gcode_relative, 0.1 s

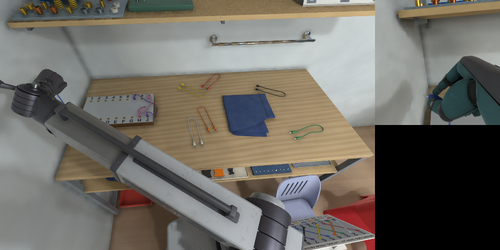R 561 643 1176, 38 63 -68, 92 -33 21, 0, tips 16 40 122, 16 61 122, 7 33 72, -8 29 66, -17 31 58. Base. Head -5 53. Camera 27 167 1606, 60 -5 -80, -8 -100 0

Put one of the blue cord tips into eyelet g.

G91 G1 X4.3 Y-20.1 Z-9.1 A0.0 B0.0 C0.0 S0.2
